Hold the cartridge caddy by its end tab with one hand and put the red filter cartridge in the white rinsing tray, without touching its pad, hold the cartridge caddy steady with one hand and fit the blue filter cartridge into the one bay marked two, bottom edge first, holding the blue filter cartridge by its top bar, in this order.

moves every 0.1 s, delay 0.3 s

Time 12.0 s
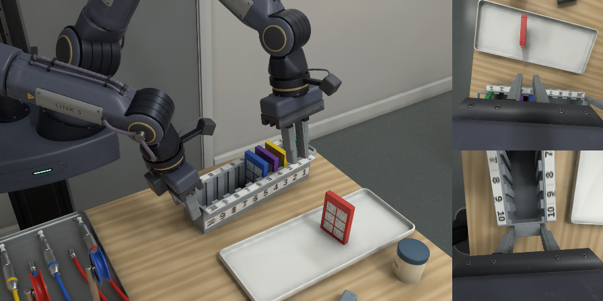C536 R482654420521597516561500421044e395576422 L532632431515597481421500439019e469537482

L476509520
L485508513
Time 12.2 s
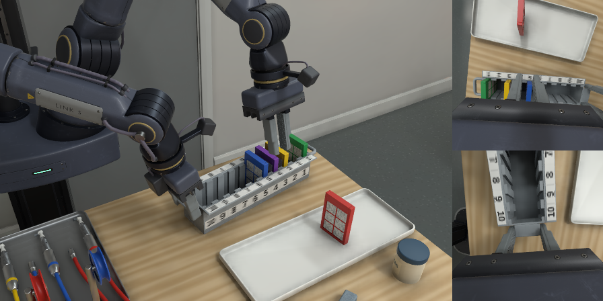C536 R482654420521597516561500421044e395576422 L524632437515597480421500439019e464533489

L492505506
hold
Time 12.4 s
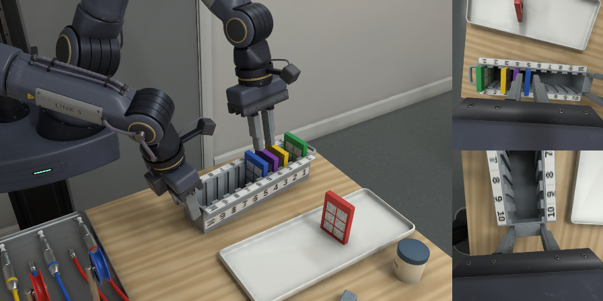C536 R482654420521597516561500421044e395576422 L518634443515597480421500439019e461531494

hold
hold
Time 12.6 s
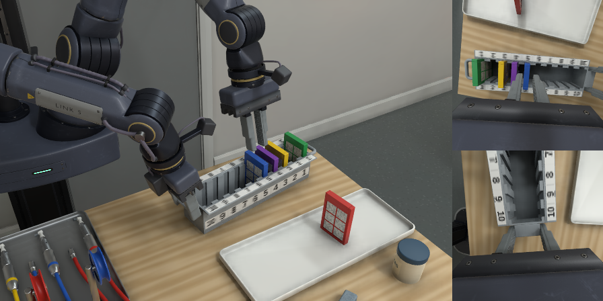C536 R482654420521597516561500421044e395576422 L516636445515597480421500439019e460530496

L500506501
L501513502
L501515501
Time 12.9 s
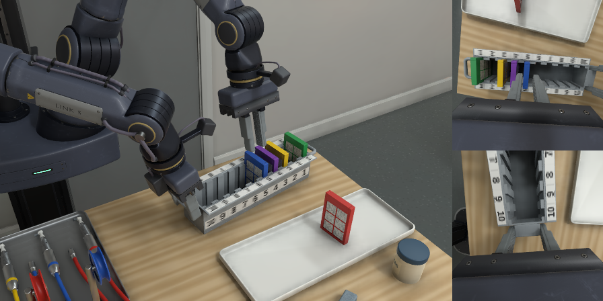C536 R482654420521597516561500421044e395576422 L515636445515597481421500439019e459530496

L499513501
L499511501
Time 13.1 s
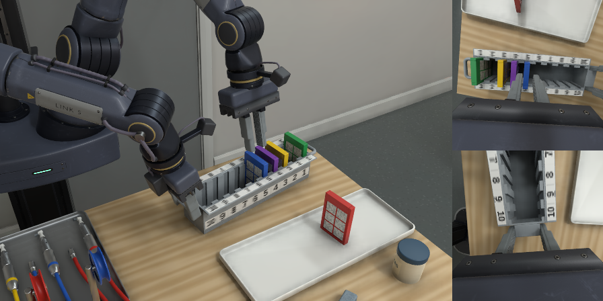C536 R482654420521597516561500421044e395576422 L515637445515597481421500439019e460531495

L499510501
L499506500
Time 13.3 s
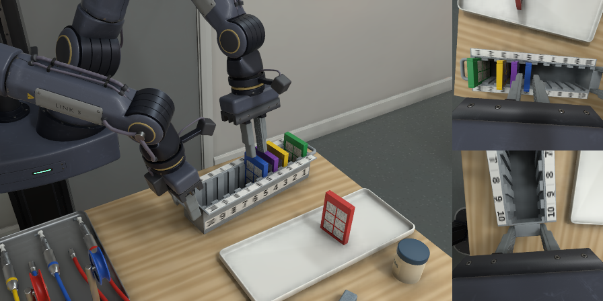C536 R482654420521597516561500421044e395576422 L516641445515597481421500439019e462531493

hold
hold
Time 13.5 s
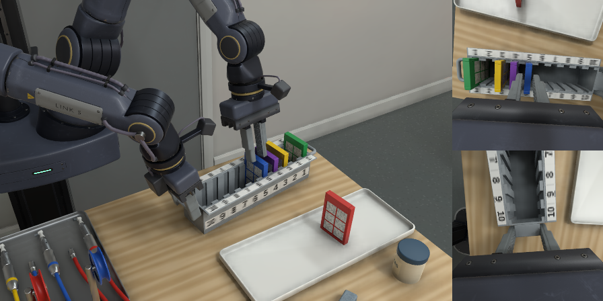C536 R482654420521597516561500421044e395576422 L516644445515597481421500439019e463532492

L499498501500500500481
hold
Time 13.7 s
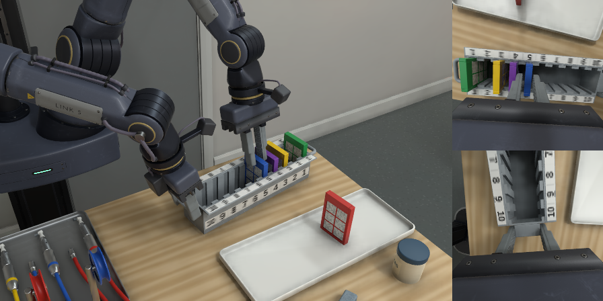C536 R482654420521597516561500421044e395576422 L516645445515597481421500439019e464533491

hold
hold
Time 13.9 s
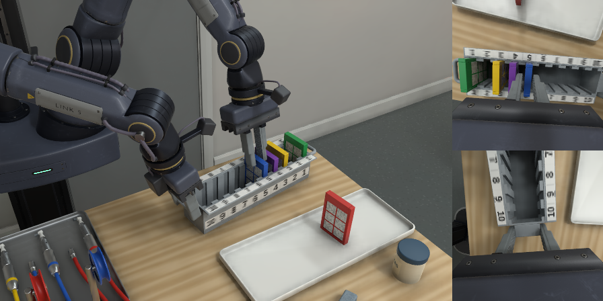C536 R482654420521597516561500421044e395576422 L516645445515597481421500439019e464533491

hold
hold
